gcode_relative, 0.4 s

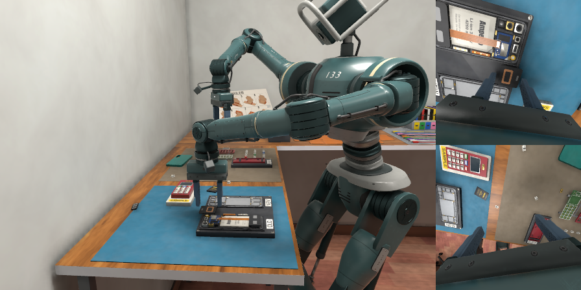R 362 -263 210, 1 0 -100, 0 -100 0, 110. L 511 35 45, 0 0 -100, 90 -43 0, 52. Base. Camera 756 898 429, -30 -92 -23, -95 32 -4

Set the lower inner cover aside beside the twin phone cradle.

T2 G91 G1 X-31.1 Y40.3 Z12.0 A0.0 B0.0 C0.0 S36.9
